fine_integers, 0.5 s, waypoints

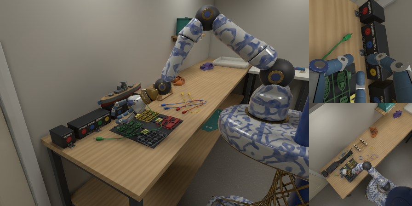R 626 278 94, 66 49 -57, 74 -54 40, 30, tips 0 -23 147, 19 11 147, -20 11 146. Base. Camera 51 842 514, 50 -76 -41, -84 -55 0
62552,27842,9424,-22967,-14828,-14267,2959,0,-2281,14675,1934,1100,14673,-2033,1143,14644,0,0,0

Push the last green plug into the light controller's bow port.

62873,33101,5530,-22082,-15731,-13807,2980,0,-2329,14725,1967,1093,14677,-2082,1128,14641,-9,3,5
